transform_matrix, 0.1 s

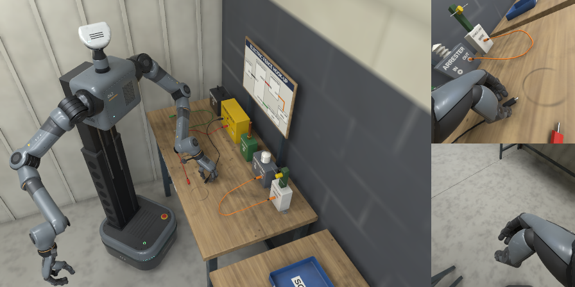R 310 -678 963, 47 33 -82, -30 -81 -50, 23, tips 17 27 123, 25 66 125, 6 67 124, -13 40 67. L 525 86 883, -2 -4 -100, -99 -11 2, 23, tips 17 -27 124, 25 -67 125, 6 -67 125, -13 -40 67. Base. Camera 1123 -968 2246, -34 65 -68, 89 46 -1
right matrix: 0.829 -0.302 0.471 0.310 -0.482 -0.813 0.327 -0.678 0.284 -0.498 -0.819 0.963; gripper: 0.023; thumb: 0.017 0.027 0.123; index: 0.025 0.066 0.125; middle: 0.006 0.067 0.124; ring: -0.013 0.040 0.067
left matrix: 0.108 -0.994 -0.021 0.525 -0.994 -0.107 -0.039 0.086 0.037 0.025 -0.999 0.883; gripper: 0.023; thumb: 0.017 -0.027 0.124; index: 0.025 -0.067 0.125; middle: 0.006 -0.067 0.125; ring: -0.013 -0.040 0.067
base: 0.000 0.000 0.000

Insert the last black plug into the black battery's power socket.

right matrix: 0.829 -0.301 0.471 0.310 -0.482 -0.813 0.328 -0.678 0.284 -0.499 -0.819 0.963; thumb: 0.016 0.027 0.123; ring: -0.013 0.041 0.066
left matrix: 0.111 -0.993 -0.027 0.524 -0.993 -0.110 -0.037 0.086 0.034 0.031 -0.999 0.875; thumb: 0.016 -0.027 0.124; middle: 0.006 -0.067 0.124
